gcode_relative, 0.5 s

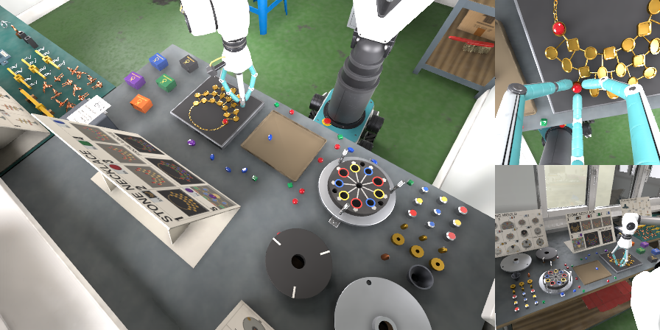R 442 -280 36, 0 0 -100, -77 -64 0, 18, tips 0 -16 199, 13 7 199, -13 7 199. Base. Camera 898 60 668, -37 -29 -88, -51 86 -7

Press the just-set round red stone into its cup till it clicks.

G91 G1 X1.1 Y0.5 Z13.7 A0.0 B0.0 C0.0 S17.5
